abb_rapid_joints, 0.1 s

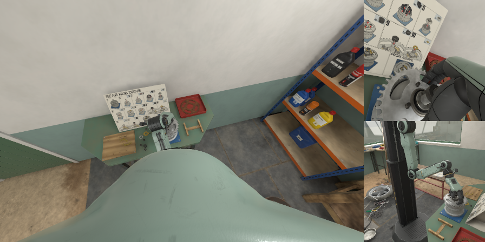R joints -17 0 120 -20 -88 28, 538 82 141, 0 -1 -100, 96 -29 0, 97, tips 20 -2 149, 31 114 150, 8 114 150, -14 51 71. Torso joints 728. Base. Head -3 58. Camera 99 -4 894, 53 -3 -85, -5 -100 0
MoveAbsJ [-16.6,-0.5,119.9,-19.7,-87.6,28.4], vmax, fine, tool0;
g_MoveTo 97.2;
Set_thumb [19.8,-2.2,148.7];
Set_index [30.7,113.9,149.8];
Set_middle [7.8,114.3,149.7];
Set_ring [-13.5,50.8,70.6];
Set_torso [728.5];
Set_base [0.0,0.0,0.0];
Set_head [-3.1,58.1];

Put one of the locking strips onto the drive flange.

MoveAbsJ [-16.6,-0.2,120.5,-19.6,-88.5,28.1], vmax, fine, tool0;
g_MoveTo 95.3;
Set_thumb [19.9,-1.7,148.6];
Set_index [30.7,113.2,149.8];
Set_middle [7.8,113.1,149.7];
Set_ring [-13.6,50.0,76.5];
